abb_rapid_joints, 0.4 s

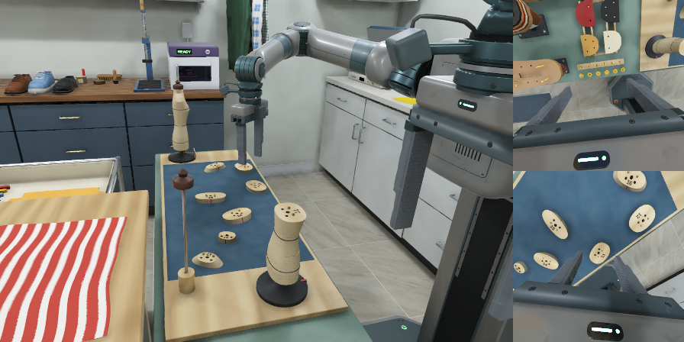R joints 115 68 -122 121 95 -77 98, 481 -391 119, -2 3 -100, -75 -66 0, 74. L joints 108 64 -84 119 -71 105 -121, 474 351 298, 0 0 -100, 0 -100 0, 128. Torso joints 672. Base. Camera 741 579 509, -25 -88 -40, -96 26 3
T_ROB_R: MoveAbsJ [114.8,68.5,-122.2,120.5,95.4,-77.3,97.6], vmax, fine, tool0;
T_ROB_R: g_MoveTo 73.9;
T_ROB_L: MoveAbsJ [108.4,63.9,-83.9,119.4,-71.4,105.3,-121.4], vmax, fine, tool0;
T_ROB_L: g_MoveTo 128.0;
Set_torso [672.0];
Set_base [0.0,0.0,0.0];

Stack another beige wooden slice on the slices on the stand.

T_ROB_R: MoveAbsJ [112.3,80.2,-123.2,112.5,89.2,-78.2,109.5], vmax, fine, tool0;
T_ROB_L: MoveAbsJ [108.4,63.8,-83.9,119.4,-71.4,105.4,-121.4], vmax, fine, tool0;
Set_base [0.0,-0.1,0.0];
